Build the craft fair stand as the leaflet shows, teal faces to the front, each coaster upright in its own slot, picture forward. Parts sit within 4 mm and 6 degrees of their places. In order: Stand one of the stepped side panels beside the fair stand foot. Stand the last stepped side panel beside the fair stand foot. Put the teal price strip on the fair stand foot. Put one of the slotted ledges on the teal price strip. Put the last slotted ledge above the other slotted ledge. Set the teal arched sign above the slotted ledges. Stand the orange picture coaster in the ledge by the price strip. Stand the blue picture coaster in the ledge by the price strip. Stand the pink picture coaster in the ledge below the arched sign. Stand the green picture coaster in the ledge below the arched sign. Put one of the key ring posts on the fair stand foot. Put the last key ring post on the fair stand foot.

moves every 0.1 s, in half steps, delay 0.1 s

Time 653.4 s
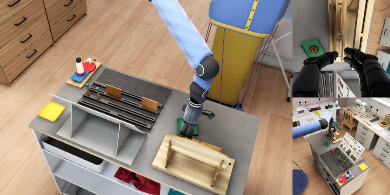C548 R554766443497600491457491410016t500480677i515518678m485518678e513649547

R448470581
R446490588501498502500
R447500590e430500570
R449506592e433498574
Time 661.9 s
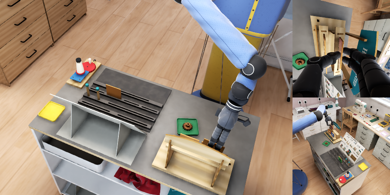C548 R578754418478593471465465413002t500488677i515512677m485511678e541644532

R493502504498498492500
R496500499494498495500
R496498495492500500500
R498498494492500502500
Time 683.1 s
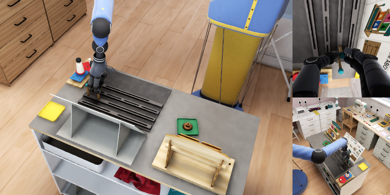C548 R444783521488599490461486409012t500482677i515516678m485517678e460657630

Rt500503500i500494500m500494500
Rt500502499i500498499m500498499
Rt500505497i500497498m500496498
Rt500509496i500496497m500495497
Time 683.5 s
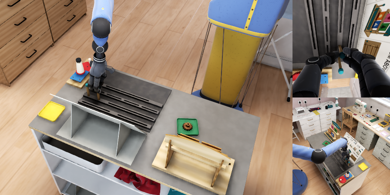C548 R444783521488599490461486409009t500484677i515514678m485515679e460657630

Rm500494497
R503484501i500495498
R504468501
R504458499m500493498
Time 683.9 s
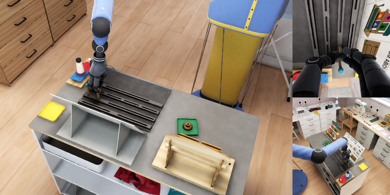C548 R444779521488599490461486409007t500485676i515514678m485515678e460656631

R507456496e504482492
R523464486
R543472472
R566480456
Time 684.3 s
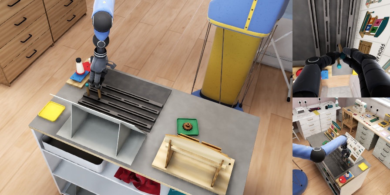C548 R448773517488599490461486409007t500485676i515513678m485515678e461652629

R579484444502500499500e517490434
R586486439e521488426
R588486439e521496428
R588488441e523500428
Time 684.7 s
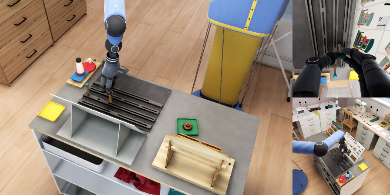C548 R466770504488599491460487409007t500485676i515513678m485515678e465649615

R588486439e527496426
R590486438
R590490438
R588490439e535502424
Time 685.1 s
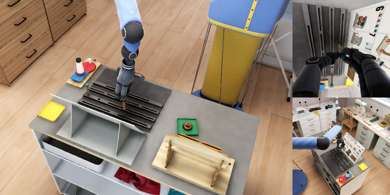C548 R485769491488599491460487409007t500485676i515513678m485515678e472648599

R587488437e539500423
R587488437e541502424
R587492437e545506423
R585498438e547508424
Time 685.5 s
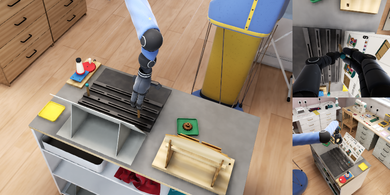C548 R504767477488599491460487409007t500485676i515513678m485515678e481647582

R588506441e550510426
R589514443e554516424
R588518445
R582520447
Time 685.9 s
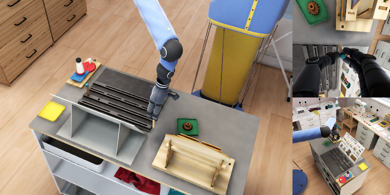C548 R523771464488599491460487409007t500485676i515513678m485515678e493650566

R572522454
R553522469e540522454
R536518480
R522514489
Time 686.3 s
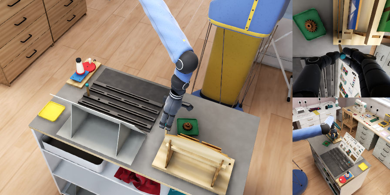C548 R535776456488599491460487409007t500485676i515513678m485515678e501653557

R511512496
R506506498
hold
hold
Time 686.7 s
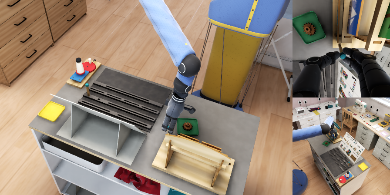C548 R536778455488599491460487409007t500485676i515513678m485515678e502655555

hold
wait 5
R503498503
hold
hold
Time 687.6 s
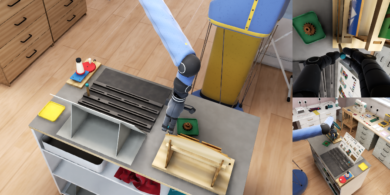C548 R536778455488599490461487409007t500485676i515513678m485515678e502655556

hold
R503498501501500502500
R503504503499502504500
R505506503498502507500
R505506503
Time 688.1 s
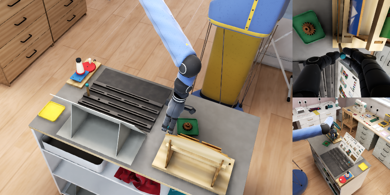C548 R536779456486598490460485410007t500485676i515513678m485515678e503655555

R504506501
R503506501i500496499m500492497
R503506501
R503510501
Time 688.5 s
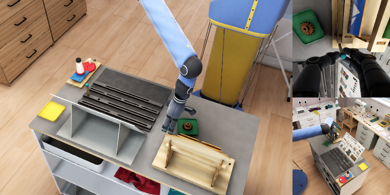C548 R536781456485598490460485410005t500486676i515514678m485513677e503657554

R504510501
R504508501t500506498i500494498m500497499
R503506501m500499500
R503506501i500497499
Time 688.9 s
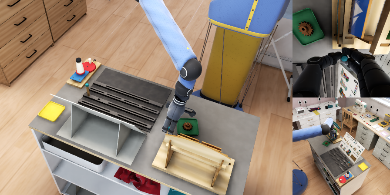C548 R536783456485598490460485410000t500492674i515509676m485509676e503658554

R503506501t500502499i500497499m500499500
Rt500502500
hold
Rm500499500
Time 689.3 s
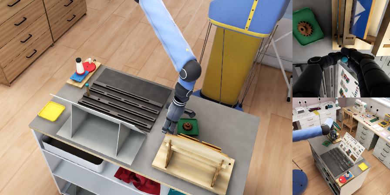C548 R536785456485598490460485410000t500493674i515508676m485508676e503659554

Ri500498500m500498500
Rt500502499
hold
Rt500503499i500497499m500498499
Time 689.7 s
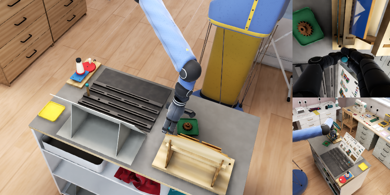C548 R536785456485598490460485410000t500493674i515507677m485508676e503659554

hold
R503494501
R503488501
R503482501
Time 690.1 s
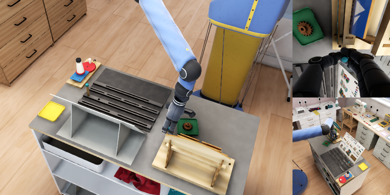C548 R536783456485598490460485410000t500494674i515507676m485508676e503659554

R503482503501502497500e505490496
R503488503503502497500e506498494
R505492503505502496500e506504494
R503496503505502494500e505508494
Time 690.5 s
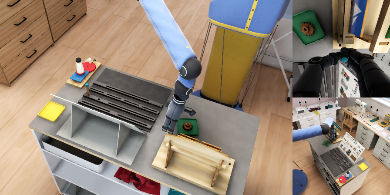C548 R536782456487599492459487410000t500494674i515507676m485508676e503657554

R503496503505504494500
R503496503505504496500
R503496503507502496500
R503496503505502496500
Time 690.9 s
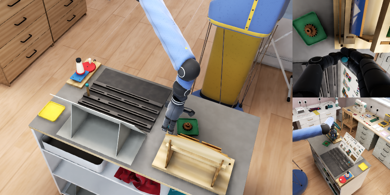C548 R537781457491600497456494410000t500494674i515507676m485508676e504657553

R503496503505502494500
R501496504503502497500
hold
hold
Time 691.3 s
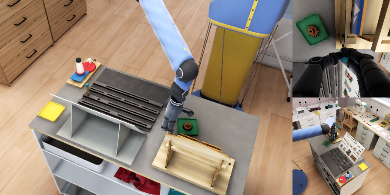C548 R537781457493600499455496411000t500494674i515507676m485508676e504658553

hold
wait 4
R503498501503500497500
R504500501505498494500
R504500499505496494500m500498500
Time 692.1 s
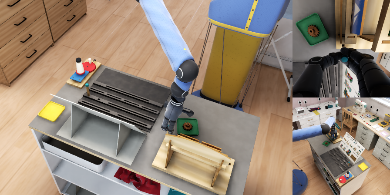C548 R537781457495600501456499410000t500494674i515507676m485508676e505659553

R504500499505496494500
R504498501505496496500
R504498501505498496500
R504502499505498496500
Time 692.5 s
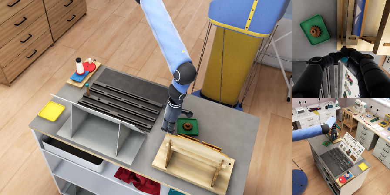C548 R537782457498600504458503409000t500494674i515507676m485507677e506660551

R504506501503498497500t500503499m500498499
hold
hold
Ri500497499
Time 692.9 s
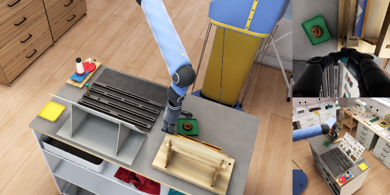C548 R537783457500600506459506409000t500494674i515507676m485507676e507661550

hold
hold
R503498501m500497499
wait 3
R503498501
R503502501
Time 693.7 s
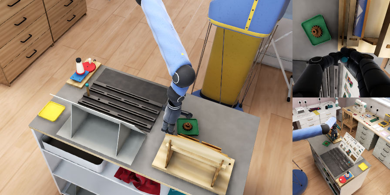C548 R537783457500600506459505409000t500494674i515507676m485507676e507661550

R503506501502500499500
R503506501
R503506501
R503506503
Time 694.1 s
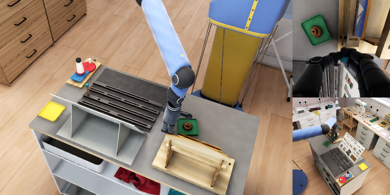C548 R537785457500600507459507409000t500494674i515507676m485507676e507662550

R503506503
R503506501
R503508501
R503508501
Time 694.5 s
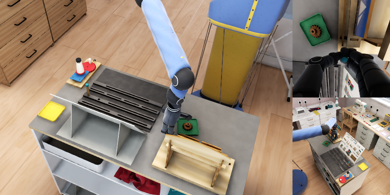C548 R537787457501600507459507409000t500494674i515507676m485507676e507663550

hold
hold
R503496501
R503498501
hold
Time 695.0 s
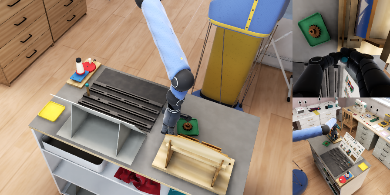C548 R537788457501600507459506409000t500494674i515506676m485507676e507664550

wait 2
Rt500501500i500499500m500500499
Rt500491501i500508501m500509501
Rt500481502i500514501m500518502
Rm500519502
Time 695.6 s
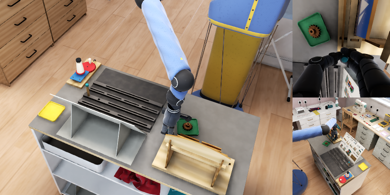C548 R537788457501600507459506409004t500486675i515512677m485514677e507664550

Rt500484501i500517501m500517501
Ri500516500
Ri500510500m500504500
Ri500503500m500499500
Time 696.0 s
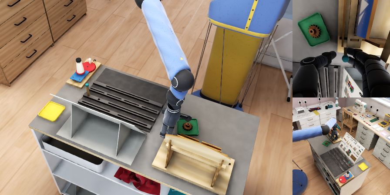C548 R537788457501600507459506409036t500471676i515530678m485530678e507664550

R501486502i500498500m500499500
R501468502m500499500
R490446501e499464504
R473430502e504436505
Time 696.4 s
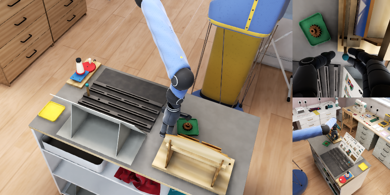C548 R536782457500600507459506409036t500470676i515528678m485528678e507660551

R451426505498498501500t500501500i500501500m500499500e493434517
R430438511496494501500t500504499i500498500m500497499
R415454525496494501500t500503500m500497500
R411470538497494503500t500501500i500499500m500499500
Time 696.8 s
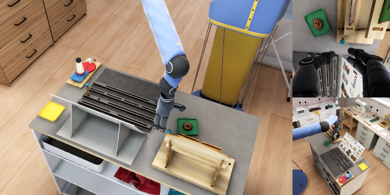C548 R523770458500600504461504408033t500472676i515528678m485527678e501648558

R413480549497494503500t500503499i500497499m500497499e452484555
R417484556497494503500t500500501i500501500m500499500e452484559
R421486561495494504500t500503500i500498500m500498500e449490564
R421490563495492504500t500505499i500497500m500496500e448494569
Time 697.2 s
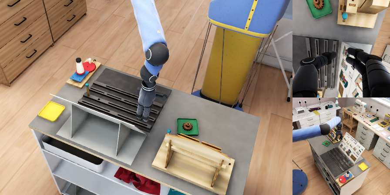C548 R501766470497600501466500406029t500474676i515526677m485525678e489643573

R420492565497492503500t500501500i500501501m500500501e452498568
R419492563497494503500t500498501i500499501e455500569
R422494564497494503500t500497501e458498572
R422494566497494503500m500501500e462498571
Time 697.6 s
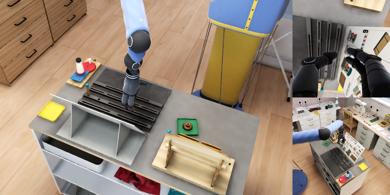C548 R483765484495600497471496404028t500475677i515525678m485524678e478642590

R422492566497494503500t500499500
R422490566495494504500
R425492568495494504500e467508573
R425496570496494501500e471504574
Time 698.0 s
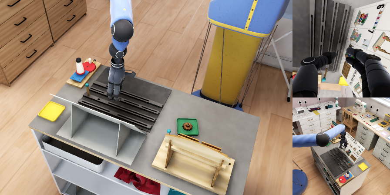C548 R467764497493600494476492403028t500474677i515524678m485525678e469641608

R425502568496494501500e473510574
R424510566497494503500e471532574
R422516566497494503500e472546570
R422520564497494503500
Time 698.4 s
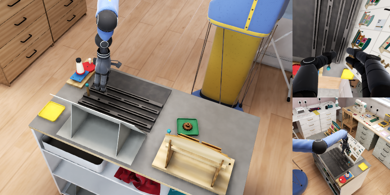C548 R450766511493599490481489403028t500474677i515524678m485525678e463646625

R426522559497494503500
R435522554497494503500
R449522543e489534539
R465518530e491538526
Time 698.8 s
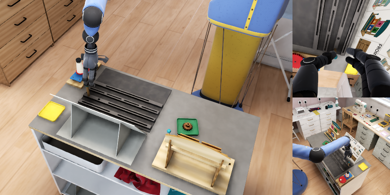C548 R433772523492599488485487402028t500474677i515524678m485525678e459652637

R481516519e495530510
R489514512e498514501
R497508505
hold
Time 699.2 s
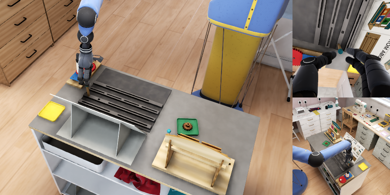C548 R428776527492599488485487402028t500474677i515524678m485525678e459655639

hold
hold
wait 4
R504496499
hold
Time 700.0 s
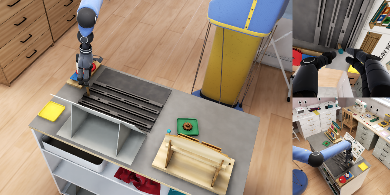C548 R428776527491599488485487402028t500474677i515524678m485525678e459655639

hold
hold
R503508503498498501500
R501520504
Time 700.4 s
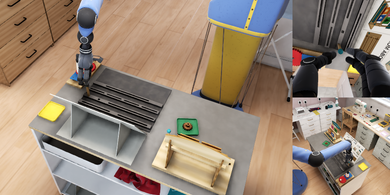C548 R429778527491599487486486402028t500474677i515524678m485525678e459656639

R501524504
R503520501501500502500
R504514499
R504508499
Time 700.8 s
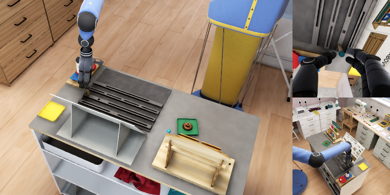C548 R428783527491599487486486402028t500474677i515524678m485525678e458658638

hold
R503498503
Rt500505500i500495500m500495500
hold
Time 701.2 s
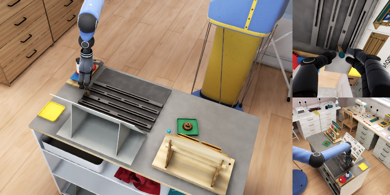C548 R428783527491599487486486402027t500475677i515524678m485524678e458659638

Rt500505500i500494500m500495500
Rt500505500i500494500m500494500
Rt500505500i500494500m500495500
Rt500505500i500494500m500494500
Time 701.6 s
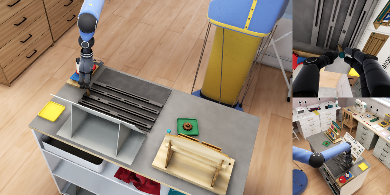C548 R428783527491599487486486402013t500481677i515517678m485517678e458659638

Rt500505500i500494500m500494500
Rt500501500i500499500m500499500
Rt500504498i500497498m500498498
Rt500506497i500495498m500496498
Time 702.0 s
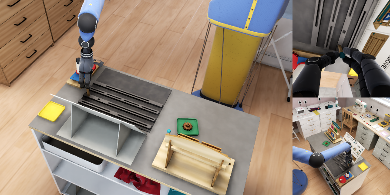C548 R428783527491599487486486402009t500483677i515514678m485515678e458659638

R503494501t500508496i500494497m500494497
R503482501
R504468501i500494497m500494498
R506458498i500494498
